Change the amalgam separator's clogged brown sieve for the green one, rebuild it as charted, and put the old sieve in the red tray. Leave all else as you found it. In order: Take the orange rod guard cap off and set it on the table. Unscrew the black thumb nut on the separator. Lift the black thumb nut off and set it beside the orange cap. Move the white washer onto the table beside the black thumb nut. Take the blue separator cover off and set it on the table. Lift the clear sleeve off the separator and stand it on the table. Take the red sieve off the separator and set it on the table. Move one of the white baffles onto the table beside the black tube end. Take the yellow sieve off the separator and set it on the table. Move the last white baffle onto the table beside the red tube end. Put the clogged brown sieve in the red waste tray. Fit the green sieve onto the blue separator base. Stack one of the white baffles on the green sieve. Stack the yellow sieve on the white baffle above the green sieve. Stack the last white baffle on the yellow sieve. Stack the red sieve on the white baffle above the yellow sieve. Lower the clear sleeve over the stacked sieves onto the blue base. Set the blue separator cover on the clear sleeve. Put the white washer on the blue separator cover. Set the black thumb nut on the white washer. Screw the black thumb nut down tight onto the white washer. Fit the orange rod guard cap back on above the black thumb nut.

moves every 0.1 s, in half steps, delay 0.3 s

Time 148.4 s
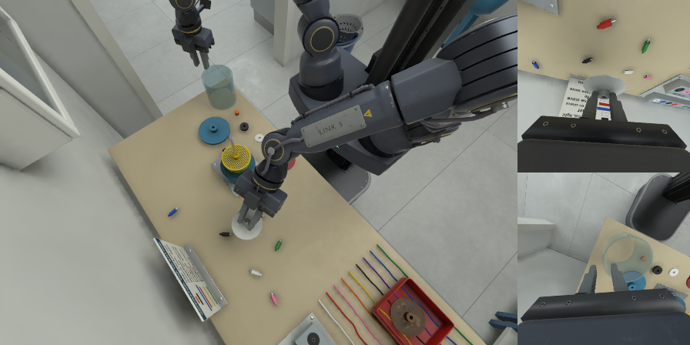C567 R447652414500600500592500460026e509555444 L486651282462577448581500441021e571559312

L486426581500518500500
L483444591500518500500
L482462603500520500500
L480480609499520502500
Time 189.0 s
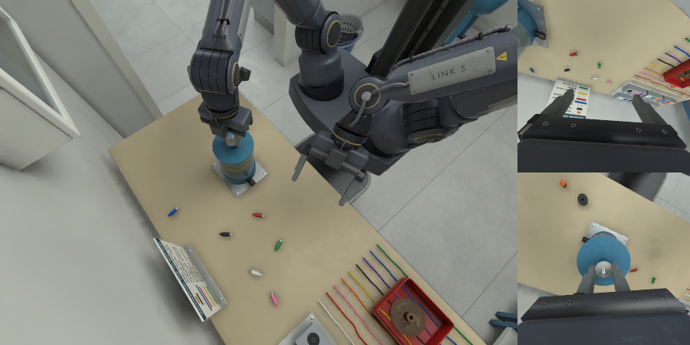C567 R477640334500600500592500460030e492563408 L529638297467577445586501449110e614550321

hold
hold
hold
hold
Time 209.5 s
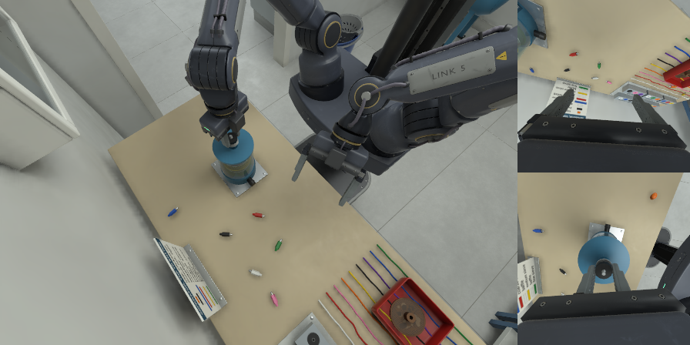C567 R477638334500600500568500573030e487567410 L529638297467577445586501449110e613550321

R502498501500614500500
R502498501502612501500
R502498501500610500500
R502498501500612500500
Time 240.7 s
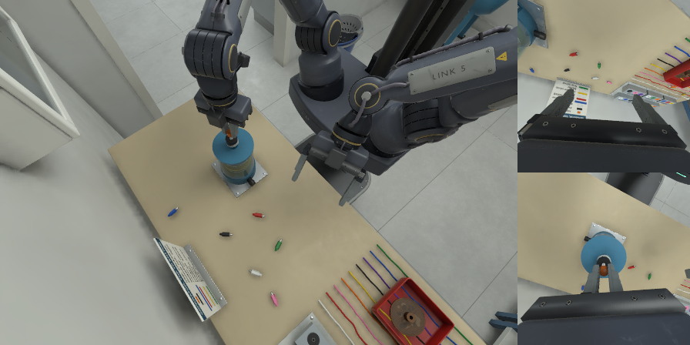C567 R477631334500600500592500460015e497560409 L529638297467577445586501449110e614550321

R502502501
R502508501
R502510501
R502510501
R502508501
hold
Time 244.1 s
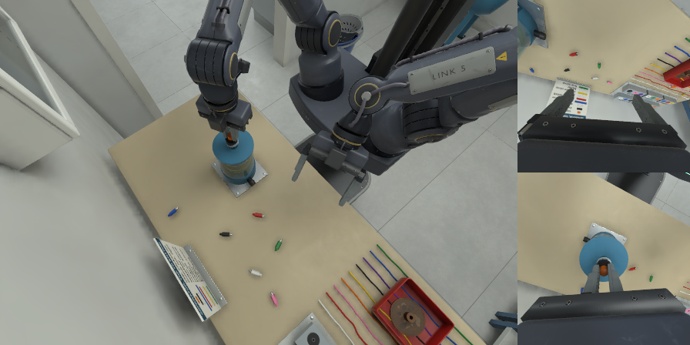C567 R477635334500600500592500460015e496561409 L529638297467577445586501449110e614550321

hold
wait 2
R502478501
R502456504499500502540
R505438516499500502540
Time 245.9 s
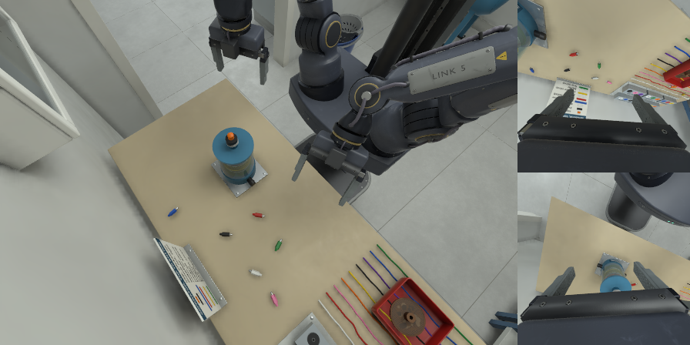C567 R485620372500600499591500460110e518551442 L529638297467577445586501449110e613550321

hold
hold
hold
hold
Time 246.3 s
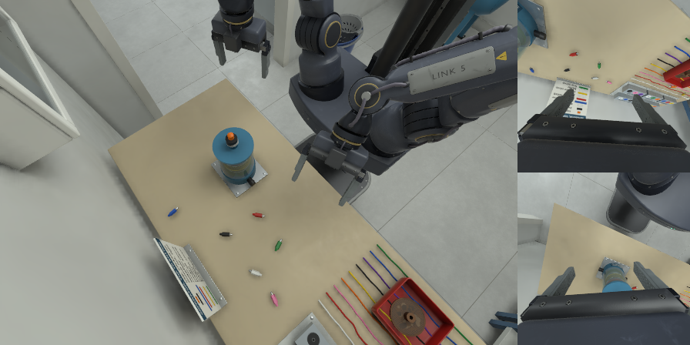C567 R486620375500600500591499460110e521551445 L529638297467577445586501449110e613550321

hold
hold
hold
hold
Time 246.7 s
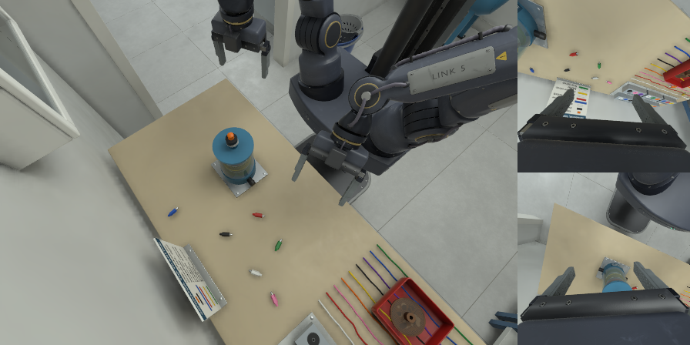C567 R486620375500600500591499460110e521551444 L529638297467577445586501449110e613550321

hold
hold
hold
hold
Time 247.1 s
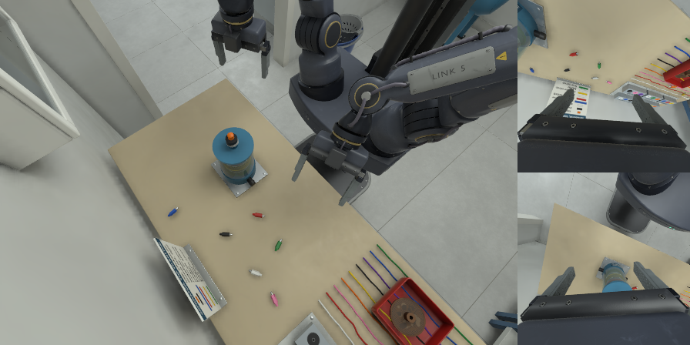C567 R486620375500600500591499460110e521551444 L529638297467577445586501449110e613550321

done
